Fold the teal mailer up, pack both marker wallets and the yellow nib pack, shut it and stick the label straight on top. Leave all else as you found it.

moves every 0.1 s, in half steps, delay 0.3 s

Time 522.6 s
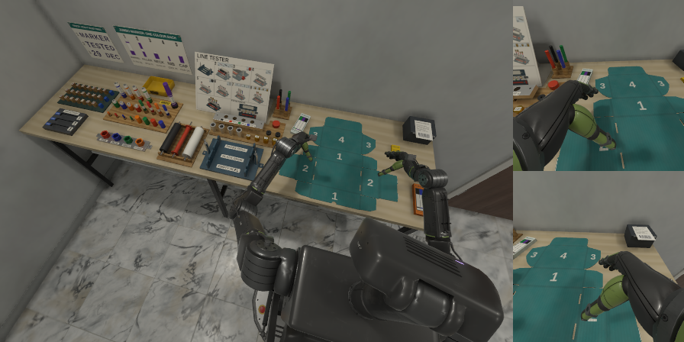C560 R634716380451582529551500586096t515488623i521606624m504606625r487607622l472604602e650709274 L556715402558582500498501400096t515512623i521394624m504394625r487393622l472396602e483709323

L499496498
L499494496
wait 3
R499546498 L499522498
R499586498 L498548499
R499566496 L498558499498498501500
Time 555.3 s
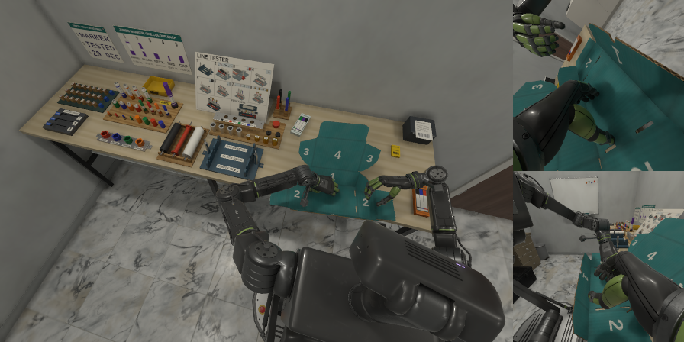C560 R611712337449572453416470546033t515523625i521570625m504570626r488571622l472573609e654703279 L570741359508596527402502520087t515505625i521402625m504402625r487401622l472402606e472694331

R509512541533480490500e495466533
R507514542533480490500 Lt507490502
R505518542530480489500
R505520542532480488500
R505520544533480490500
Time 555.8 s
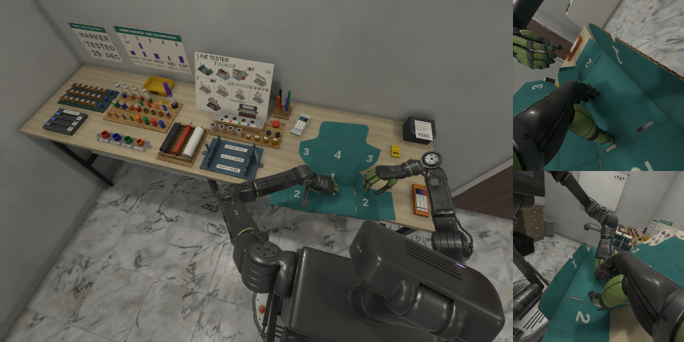C560 R614716349465588469407469519033t515523625i521570625m504570626r488571622l472573609e653694290 L570741359508596527402502520087t515505625i521402626m504402625r487401622l472402606e472694331

R507522544533480490500 Lt507491501
R504518534524484490500 Li500499500
R503508516511492495500
Lt507492501
Li500498500
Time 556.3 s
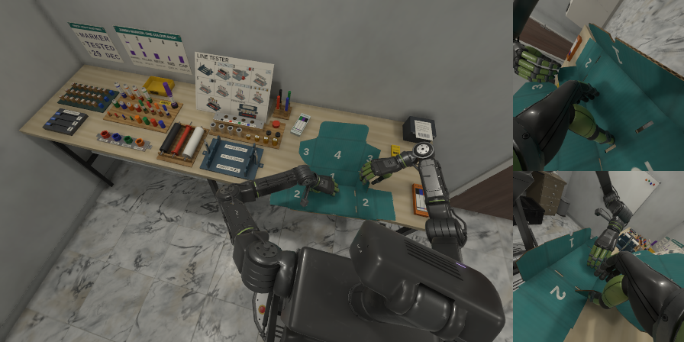C560 R616722361478597491403477492033t515523625i521570625m504570626r488571622l472573609e647688298 L570741359508596527402502520087t515505625i521402625m504402625r487401622l472402606e472694331

R501500502
hold
hold
R499514502501494502500t500506500i500495500m500494500r500495500l500495500 Li501500499
R499528504501490502500 Lt506491502
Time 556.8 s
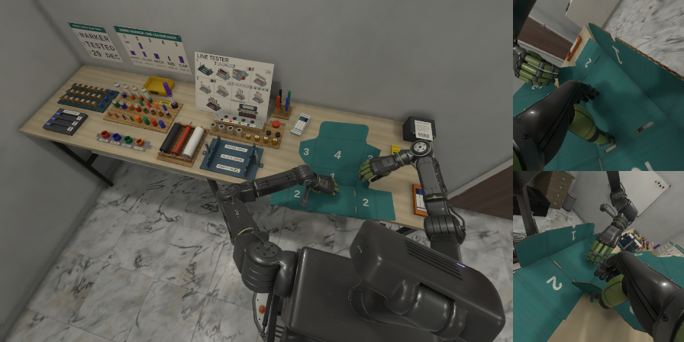C560 R616723364480598495403480487033t515523625i521570625m504570626r488571622l472573609e646686300 L570741359507596527402502520089t515505624i521401626m504402625r487401622l472402606e472694331

R498536494501490502500i500495500r500495500l500495500
R496540480501492504500t500504499i500498500m500499499
R496542472501494504500t500508498i500496499m500498499
R496536474501496504500t499500500i500499500m500500499 Li501501501
R497522484m500500501
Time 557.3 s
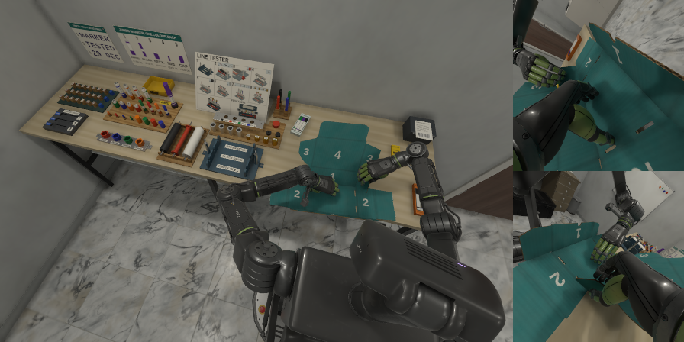C560 R616729363479598494404478481022t515529625i521565625m504565626r488566622l472568609e644686301 L570741359507596527402502520089t515505624i521401624m504402625r487401622l472402606e473694331

Rt500496501m500501501
R500500500 Li501501501
Rt500505500i500495500m500494500r500495500l500495500
Rt500505500
Rt500505500i500495500m500494500r500495500l500495500 Li501501500
Rt500504500i500495500m500494500r500495500l500495500
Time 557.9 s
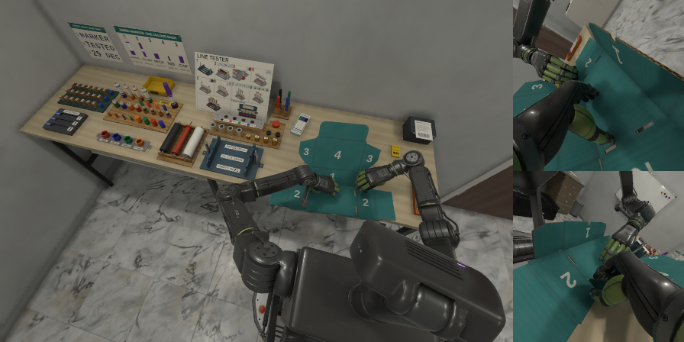C560 R615736358477597495405476478020t515530624i521564625m504565626r488565622l472567609e645692297 L570741359507596527402502520089t515505624i521401625m504402625r487401622l472402606e472694331

Rt500504500i500495500m500494500r500495500l500495500 Li501502500
Rt500504500i500495500m500494499r500495500l501495500 Lt506491501
Rt500504500i500494500m500495499r500495500l501495500
Rt500505498i500497499m500497499r500493500l500493500 Lt506491501i502502500
Rt502519492i499491495m500494497
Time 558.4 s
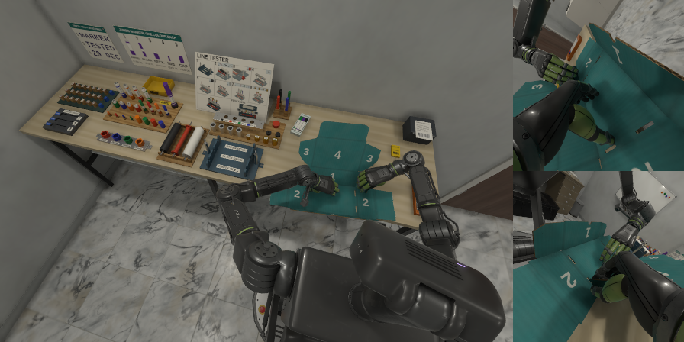C560 R615736358477597494405476478004t515536624i521556626m504555626r488557622l472559609e645692297 L570741359507596527402502520089t515505624i521401625m504402625r487401622l472402606e472694331

Rt504531484i499486492m501491495r501495498
Rt505534482i499484492m501490495r501493497l502497499 Li501503501
Rm501490494
Rl502497499
Ri503482492r501493497 Lt505490502
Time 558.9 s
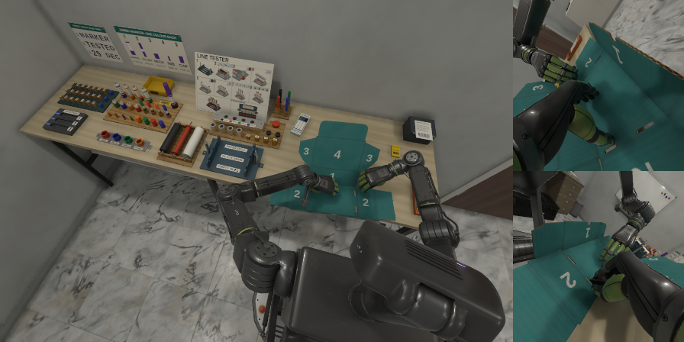C560 R615735358476597495406476478000t515540624i522552625m504552626r487552623l471552610e645692297 L570741359507596527402502520089t515506624i521401625m504402625r487401622l472402606e472694331

Li501504501
hold
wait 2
R502502499499502498500
R497502497503512491500r502492496l501498499 Li501504501
R489504493510524484500 Lt505489502
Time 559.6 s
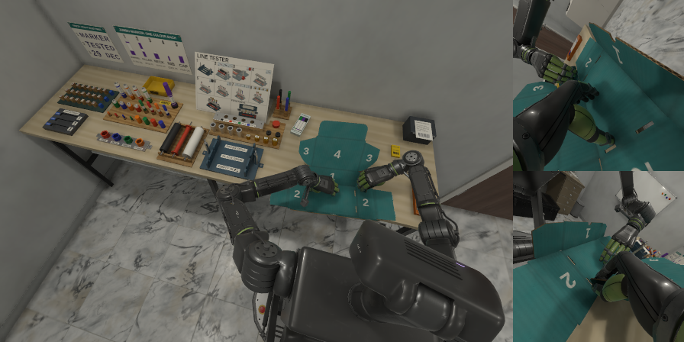C560 R615735358476597494406476477000t515540623i518552625m504552625r487552622l472551609e645692297 L570741359507596527402502520089t515505624i521401625m504402625r487401622l472402606e472694331

R487504491513528481500 Li501505501
R487504491513530481500e534526446
R487506491512532484500t504531483m501490495
R487506491512532486500
R488506493514530485500
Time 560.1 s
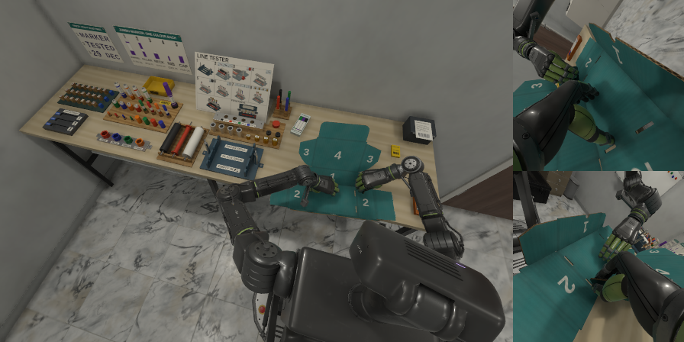C560 R612736357488599505401488490000t515540623i518552625m504552625r487551622l472551609e649698289 L570741359507596527402502520089t515505624i521401625m504402625r487401622l472402606e472694331

R486508494514532485500
R486508496513532488500 Li501505502
R487508498513532488500
R487508498514532490500
R487508500514534490500 Lt506489502i501505501
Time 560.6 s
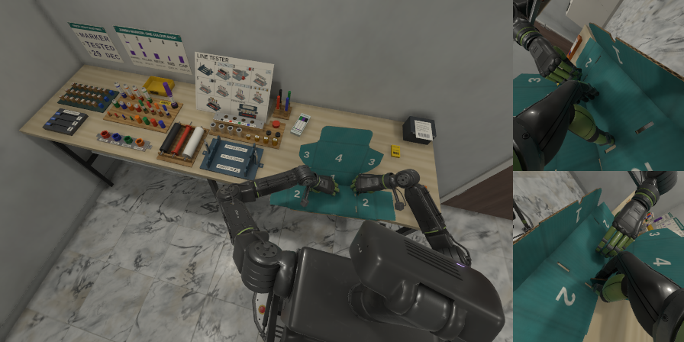C560 R608737356505598519401502517000t515540623i518552625m505552625r487551622l472551609e654703278 L570741359507596527402502520089t515506624i521401625m504402625r487401622l472402606e472694331

R485508500514534490500
R486508502514534491500 Li501505500
R488510502517534493500
R489508504517534493500
R489508504515532495500
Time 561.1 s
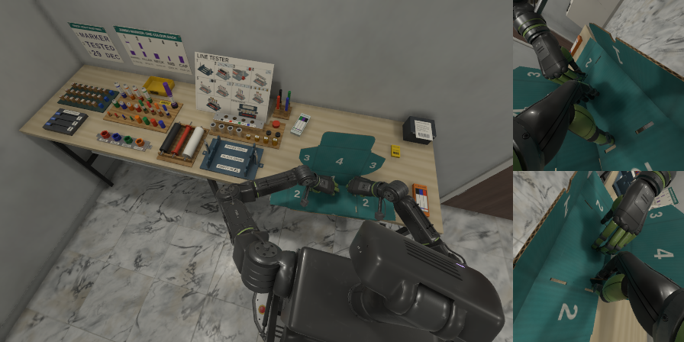C560 R604739356522594528411508545000t515540623i518552625m505552625r487551622l472551609e654708272 L570741359508596527402502520089t515505624i521402626m504402625r487401622l472402606e472694331

R490510503513528496500t503531484i501483492l500498499 Li501506501
R496516501510518497500
R499522498506508500500i500485493l499498500
R500530494i497489495l499499500
R502538493500502500500t504534482i497485492r501495498l501498500
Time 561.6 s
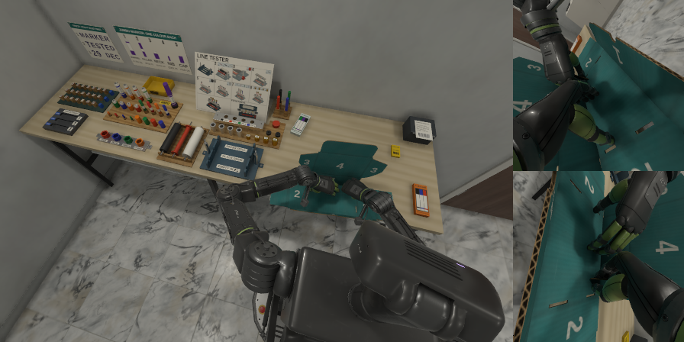C560 R601741358535587533426504567000t515540623i522552625m505552625r487551622l472550609e647715268 L570741359508596527402502520089t515506624i521401625m504402625r487401622l472402606e472694331

R503538495
hold
hold
hold
Lt507489502i502506501
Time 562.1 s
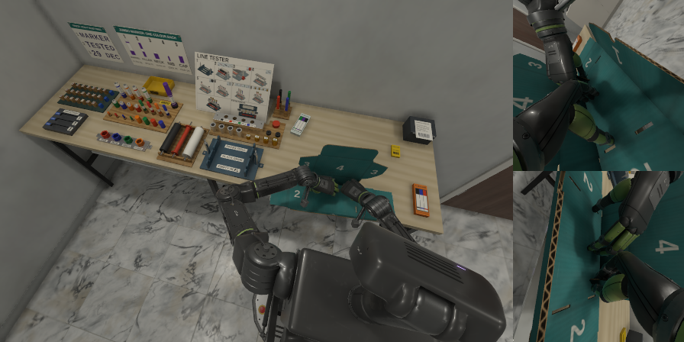C560 R601742358536586538427500568000t515539624i519551624m505551625r487550622l473550609e646717265 L570741359508596527402502520089t514505624i521401625m504402625r487401622l472402606e472695331

L494512500
L491484499495498497500t508489502i502507502
L482464497490492495500t508499501i501500502m500492500r500492500l500493496
L468456497486482494500t501508499i499493500
L456466493479474494500t495514498i499489498
L450474494477470492500t494511498
L448478495475468495500
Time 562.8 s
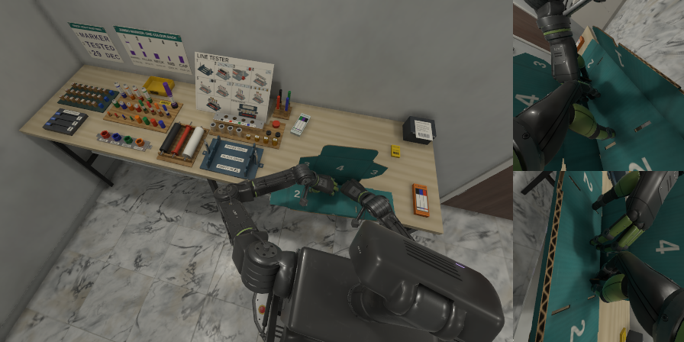C560 R601742358536586537427500568000t515539624i519550623m505551625r488550622l473550609e646717265 L568738359508597524402504517079t521497626i523406627m504400626r487399622l472401605e470693331

L451478496475470495500t498503499i499498499
L453480496477470494500
L455482497477470494500
L460482500475470495500
L465484502475468493500
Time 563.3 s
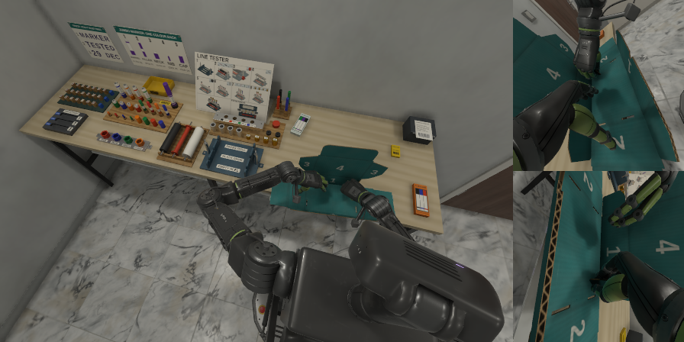C560 R601742358536586537427500569000t515539624i519550623m505551625r488550622l473550609e646717265 L554730356510599506401511488096t515512623i521395624m504394625r487393622l473398603e456689325

L471490502477470494500
L476494505477470494500
L481494506475470495500
L485496507475470495500
L488496510477470494500
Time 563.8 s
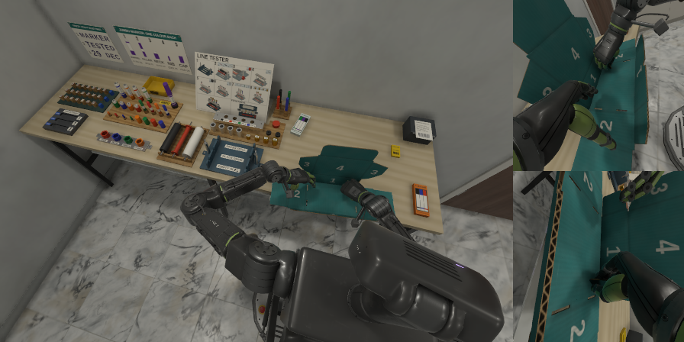C560 R601742358536586537427500569000t515539624i519550623m505551625r488550622l473550609e646717265 L543725354517598488410511458096t515512623i521394624m504394625r487393622l473397603e446684318

L490496509477470494500
L489494512477468494500
L490490514477468494500
L490488516477470494500
L489488518477470494500
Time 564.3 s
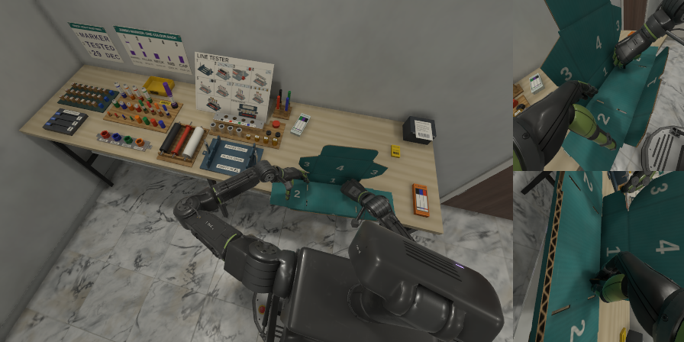C560 R601742358536586537427500569000t515539624i519550623m505551625r488550622l473550609e646717265 L539724355529592473427503432096t515512623i521394624m504394625r487393622l473397603e442682314

L489486520477470494500
L491488519477470494500e494486500
L496490522477470492500
L499492525477470492500
L502494527475470495500
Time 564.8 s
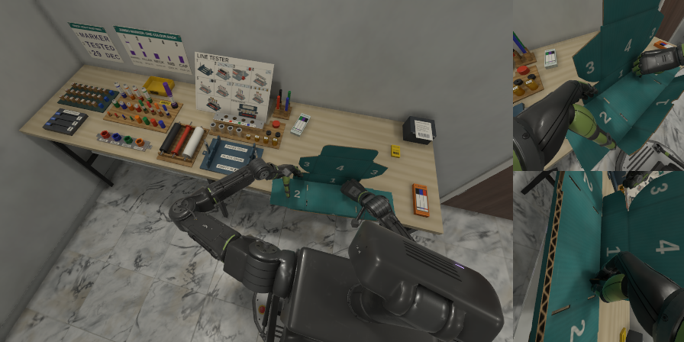C560 R601742358536586537427500569000t515539624i519550623m505551625r488550622l473550609e646717265 L536720359544583465450491414096t515512623i521394624m504394625r487393622l473397603e439679312

L507498529475470495500
L511504530477470494500
L514506533477470494500
L517508535477470494500
L519512536477470494500
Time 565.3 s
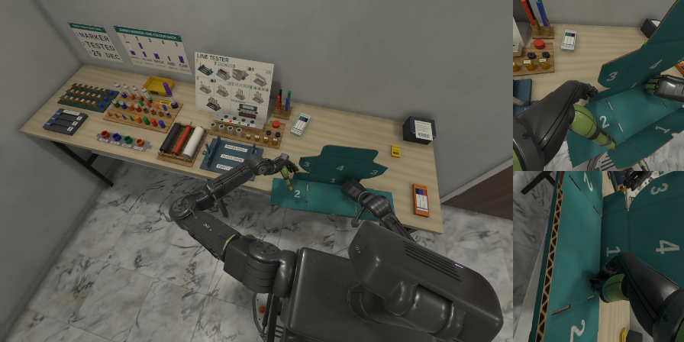C560 R601742358536586537427500569000t515539624i519550623m505551625r488550622l473550609e646717265 L536718365560571463475472407096t515512623i521394624m504394625r487393622l473397603e440679314

L517512528482476497500
L510506514
hold
L501500502500498500500
hold
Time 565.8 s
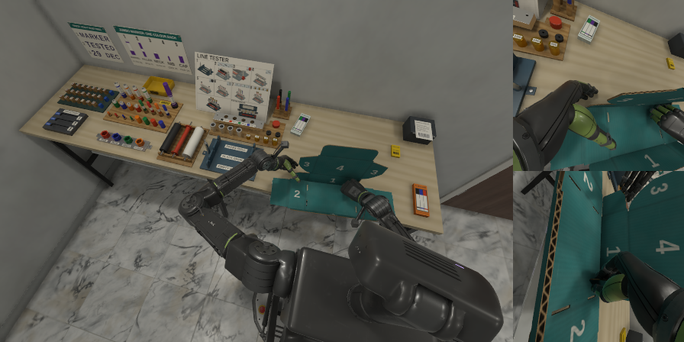C560 R601742358536586537427500569000t515539624i519550623m505551625r488550622l473550609e646717265 L540720374573560468498454411096t515512623i521394624m504394625r487393622l473397603e446684318

L502500501500500500500
hold
hold
L505502503
L507502504
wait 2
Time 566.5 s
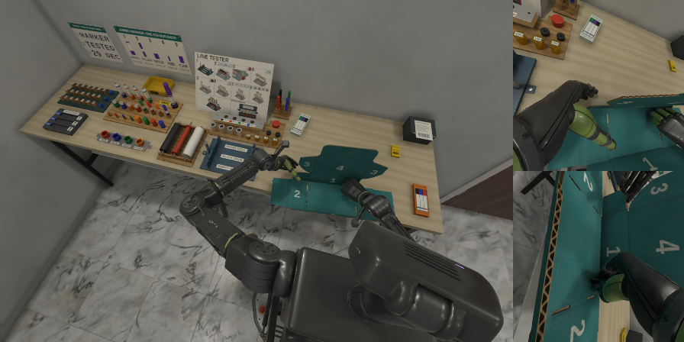C560 R601742358536586537427500569000t515539624i519550623m505551625r488550622l473550609e646717265 L540720374574559468499454411096t515512623i521394624m504394625r487393622l473397603e446684318

hold
Le503508497
Le510528491
Le517544486
Le521550485
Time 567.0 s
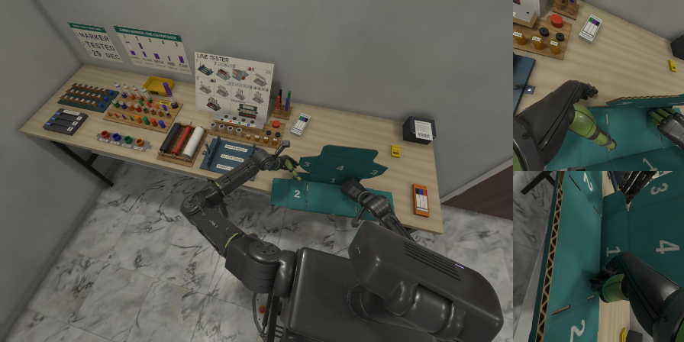C560 R601742358536586537427500569000t515539624i519550623m505551625r488550622l473550609e646717265 L541720374574559468499454411096t515512623i521394624m504394625r487393622l473397603e446684318

Le524550484
Le531552484
Le535552483
Le541554483
Le543550485
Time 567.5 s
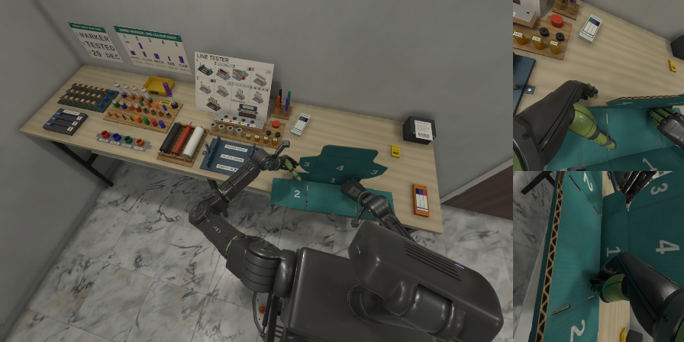C560 R601742358536586537427500569000t515539624i519550623m505551625r488550622l473550609e646717265 L541720374574559468499454411096t515512623i521394624m504394625r487393622l473397603e451695315

Le531532491
hold
hold
L525506494
L541510485
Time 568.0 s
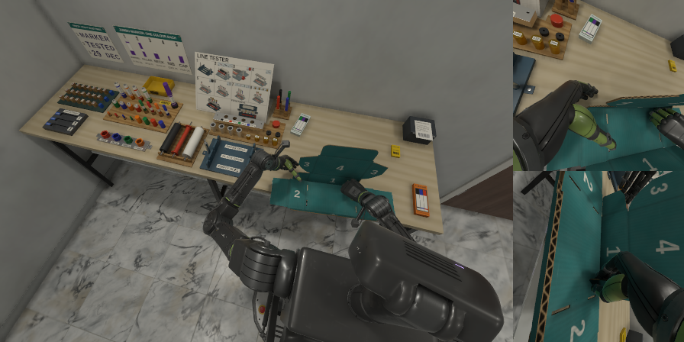C560 R601742358536586537427500569000t515539624i519550623m505551625r488550622l473550609e646717265 L541720374574559468499454411096t515512623i521394624m504394625r487393622l473397603e461708311

L531508472500498500500
L509508460
L492510454500496500500
L487512450498494501500
L490516449500492500500
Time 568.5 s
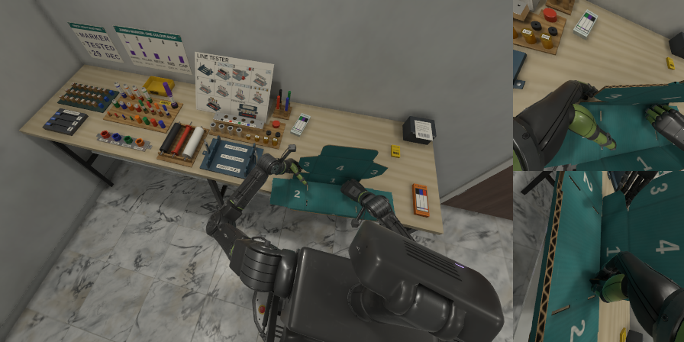C560 R601742358536586537427500569000t515539624i519550623m505551625r488550622l473550609e646717265 L547722369574559469500454411096t515512623i521394624m504394625r487393622l473397603e463710310

L499516450501492498500
L515514454499490498500
L531510457499488498500i500501501
L544508468501486498500
L552506478503486497500i500503501
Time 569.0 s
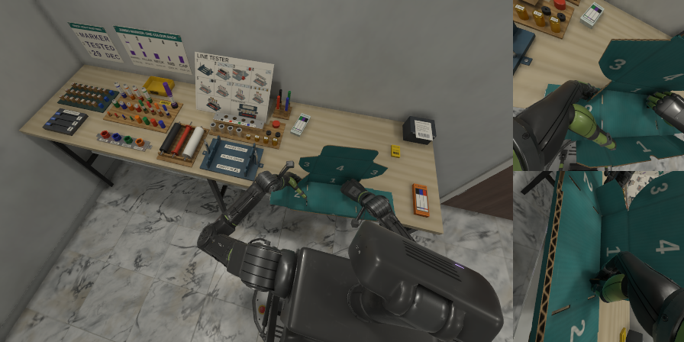C560 R601742358536586537427500569000t515539624i519550623m505551625r488550622l473550609e646717265 L545725356577559475506455411096t515512623i521393623m504393625r487393622l473397603e456712298

L557504489503486497500i500503501
L558504499504486499500i500503501
L557502510504484499500
L554502519504482499500
L549502529504482501500i501502500
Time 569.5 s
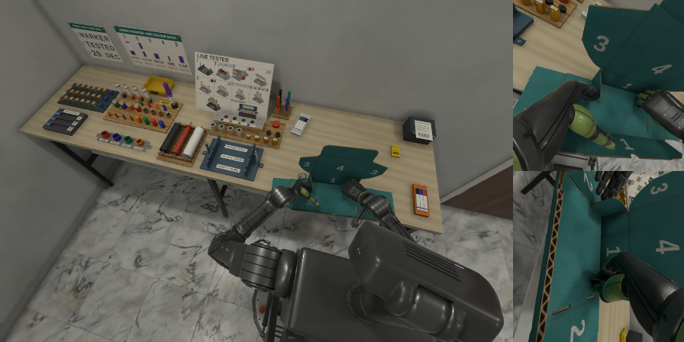C560 R601742358536586537427500569000t515539624i519550623m505551625r488550622l473550609e646717265 L557727349581557488517457411096t515512623i521393624m504394625r487393622l473397603e465720292

L542502533502484501500
L526500523502490499500
Li501503501
Li501504502
Li501505502
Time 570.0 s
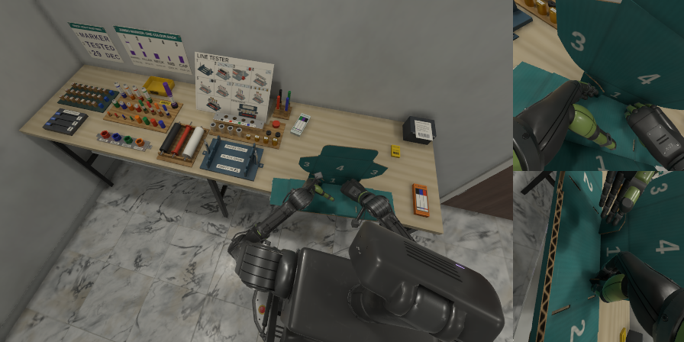C560 R601742358536586538427500568000t515539624i519550623m505551625r488550622l473550609e646717265 L570727355582557502530460414096t515512623i521397624m504394625r487393622l472397603e482726293

hold
L498502499i500501500
L479500486498510501500
L458498471496520501500
L442498474494522500500
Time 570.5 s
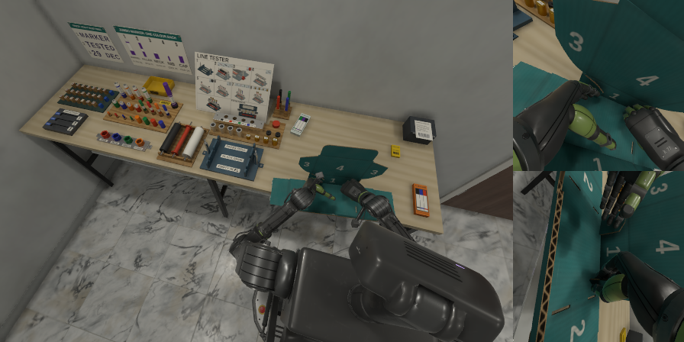C560 R601742358536586537427500568000t515539624i519550623m505551625r488550622l473550609e646717265 L570727355582557503531460414096t515512623i522402626m504394625r487393622l472397603e484727293

L437498486494520500500i499497499
L435500499494518502500i500494499
L434498510494514502500i500493498
L432494502493508496500
L434494489489500491500
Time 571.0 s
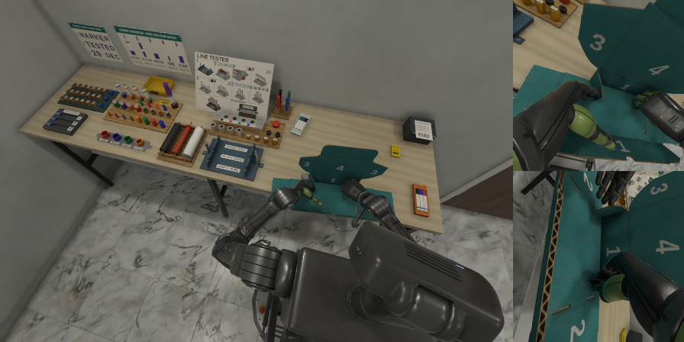C560 R601742358536586537427500568000t515539624i519550623m505551625r488550622l473550609e646717265 L556727349581557487517457411096t515513623i521400626m504394625r487393622l472397603e468722291

L441498472485492484500
L452500460480486477500
L458504459478482475500
L460504460476482476500
L463506461475484474500
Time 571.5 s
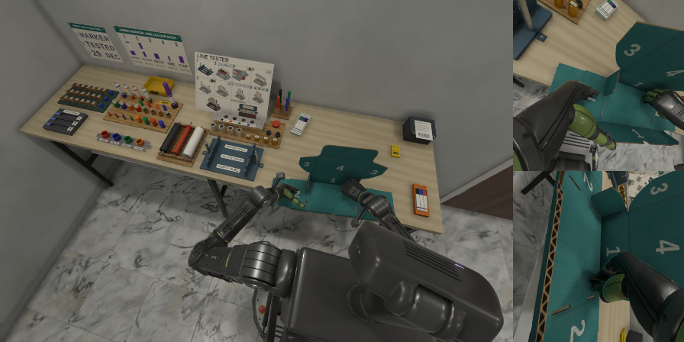C560 R601742358536586537427500569000t515539624i519550623m505551625r488550622l473550609e646717265 L538725345586548481511447416096t515513623i521399626m504394625r487393622l472397603e450713283

L470506463477484474500
L477506467478482475500
L484506467476484476500
L490506467475484474500
L497506470477482474500
